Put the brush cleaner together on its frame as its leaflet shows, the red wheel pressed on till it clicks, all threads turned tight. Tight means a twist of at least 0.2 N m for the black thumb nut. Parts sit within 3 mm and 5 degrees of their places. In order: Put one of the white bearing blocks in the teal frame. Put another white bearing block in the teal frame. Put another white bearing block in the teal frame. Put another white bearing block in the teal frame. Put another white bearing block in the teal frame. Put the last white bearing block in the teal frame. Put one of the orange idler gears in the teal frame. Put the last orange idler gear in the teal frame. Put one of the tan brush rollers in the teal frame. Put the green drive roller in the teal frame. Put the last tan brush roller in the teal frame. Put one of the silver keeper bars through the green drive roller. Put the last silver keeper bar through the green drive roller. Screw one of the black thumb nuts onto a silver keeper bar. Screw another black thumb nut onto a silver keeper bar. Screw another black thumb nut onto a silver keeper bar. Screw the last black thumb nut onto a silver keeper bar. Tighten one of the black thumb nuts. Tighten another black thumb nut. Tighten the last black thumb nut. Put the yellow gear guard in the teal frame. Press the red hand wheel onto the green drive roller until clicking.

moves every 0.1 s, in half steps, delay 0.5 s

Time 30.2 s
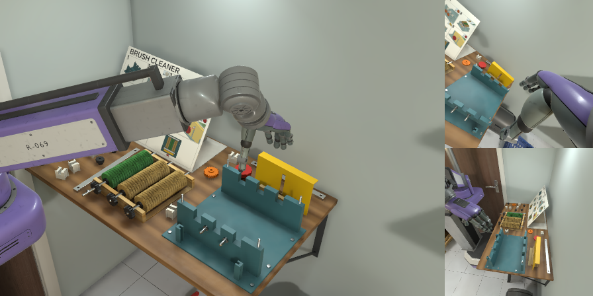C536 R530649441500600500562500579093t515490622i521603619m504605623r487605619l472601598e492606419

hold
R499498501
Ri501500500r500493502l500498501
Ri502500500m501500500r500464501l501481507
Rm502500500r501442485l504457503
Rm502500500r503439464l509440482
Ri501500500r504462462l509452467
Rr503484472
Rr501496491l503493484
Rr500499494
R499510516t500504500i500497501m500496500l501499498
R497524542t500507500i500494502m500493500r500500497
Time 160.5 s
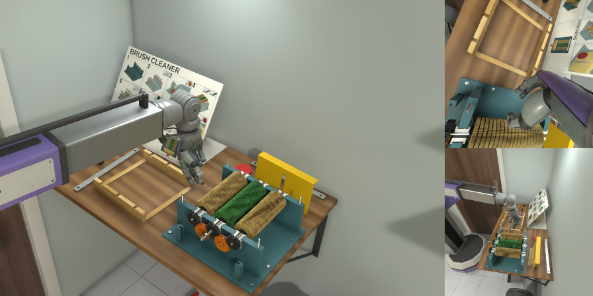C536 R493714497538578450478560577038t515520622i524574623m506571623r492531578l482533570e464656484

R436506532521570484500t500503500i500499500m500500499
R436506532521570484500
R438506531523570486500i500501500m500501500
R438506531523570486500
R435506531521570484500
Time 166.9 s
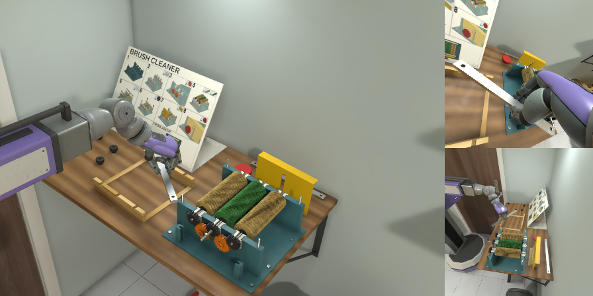C536 R479699485499600500592501538013t515532622i523560622m505561622r492528564l483531556e438648452

R588508421501466499500t502521491i499489497m500490495
R568522438501474499500t502522491i499488497
R545530458499482499500
R521524479m499489495
R506508492t503521491i498490497m499490496
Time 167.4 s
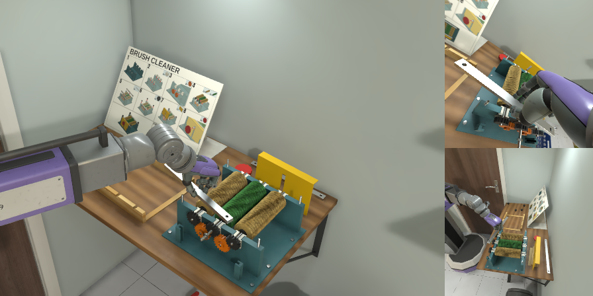C536 R504699463499600500572501569013t515533622i523561622m506561622r492528564l483531556e464648429

Rt503519492i498491497m499491496
Rt503518493i498492498m500492497
hold
Rt502520492i499489497m500490496
hold
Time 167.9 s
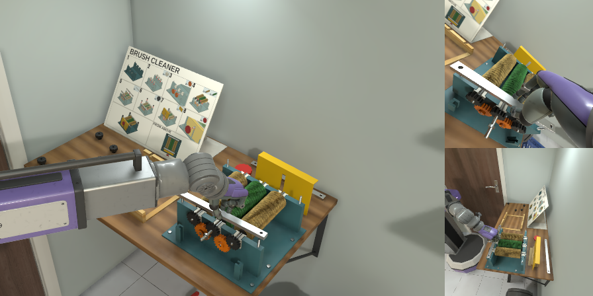C536 R514704454500600500562500579012t515533622i524560622m506561622r492528564l483531556e477652420

R499498501t502519492m499491496
Ri498490497
R497498500t502518493
hold
Rt502521492i498488497m500490496
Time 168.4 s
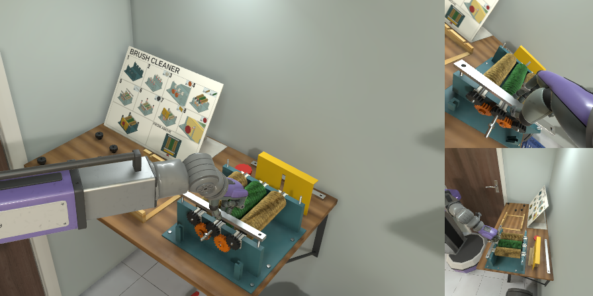C536 R514704453500600500562500579013t515533622i524561623m506561622r492528564l483531556e476652420

Rt502522491
R500500500501498501500m500489495
R500506500504496501500t502521491m499490496
R500514500504496501500t502520492i499490497m499491496
R499520499t502519492i499491497
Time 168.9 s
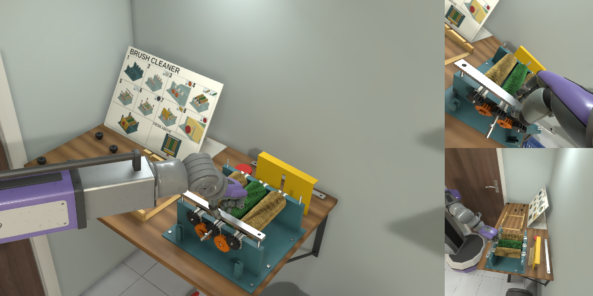C536 R514704454500600500562500578013t515533622i523561623m506561622r492528564l483531556e476652420

R499518499t502518493m500492497
Ri499491498
Rt502517494i499492498
Rm499493497
Rt502516494
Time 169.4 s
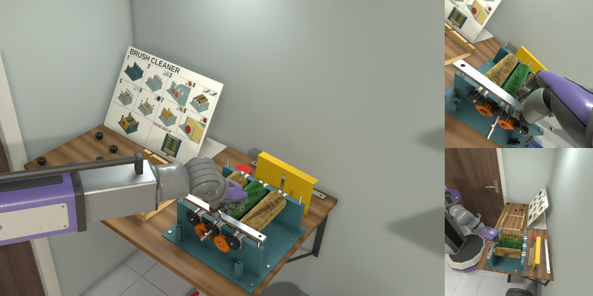C536 R514707454499600502560499580012t515533622i523560622m506561622r492528564l483531556e477655419

Rt502515494i499493498
R499490499t502515495m500494497
R499482499
R499476499
R499476499t502516494m500493497
Rt502517494
Ri499492498
